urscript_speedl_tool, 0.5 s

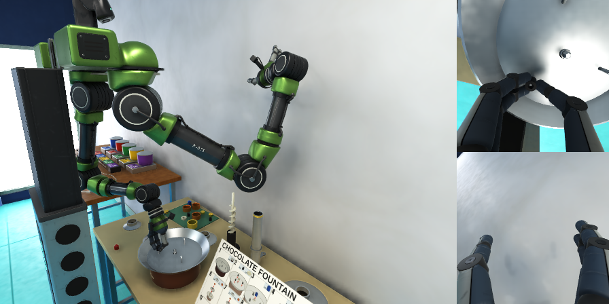R 132 -50 1009, -3 -29 96, 63 -75 -21, 126, tips 0 -75 146, 12 74 147, -12 74 147. L -278 680 909, -6 100 5, 75 8 -65, 6, tips 0 12 145, 12 -11 146, -12 -11 146. Base. Camera 810, 1 28 96, 100 -2 0

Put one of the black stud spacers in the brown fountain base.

speedl(in_tool([0.000, 0.000, 0.000, 0.00, 0.00, 0.00]), a=5) # right
rq_move(0) # right
set_thumb([0.000, 0.000, 0.000]) # right
set_index([0.000, 0.000, 0.000]) # right
set_middle([0.000, 0.000, 0.000]) # right
speedl(in_tool([0.000, 0.003, 0.024, 0.00, 0.00, 0.00]), a=5) # left
rq_move(246) # left
set_thumb([0.000, 0.018, 0.007]) # left
set_index([0.000, -0.013, 0.004]) # left
set_middle([0.000, -0.013, 0.004]) # left
set_base([0.000, 0.000, 0.000])
